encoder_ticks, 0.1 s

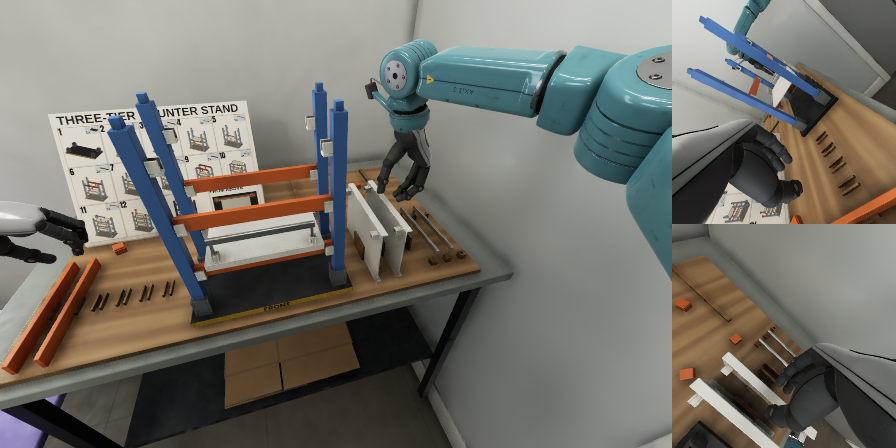R joints 124 29 -113 61 -76 94 -62, 630 -265 986, 0 45 -89, 0 -89 -45, 27, tips 16 26 124, 22 68 125, 5 68 125. L joints 89 52 -60 66 113 -73 -76, 635 323 961, 31 -10 -95, -17 97 -15, 25, tips 15 -27 124, 21 -67 125, 4 -67 125. Torso joints 213. Base. Head -16 38. Camera 192 -24 1279, 76 -22 -61, -27 -96 0
3461,2381,757,2743,1178,3116,1337,27,16,26,124,22,68,125,5,68,125,3055,2643,1366,2798,3328,1213,1181,25,15,-27,124,21,-67,125,4,-67,125,213,0,0,2048,1867,2479

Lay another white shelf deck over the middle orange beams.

3461,2381,757,2743,1178,3116,1337,27,15,26,125,22,68,125,5,68,125,3011,2641,1365,2755,3307,1191,1040,25,15,-27,124,21,-67,125,4,-67,125,213,0,0,2048,1867,2480
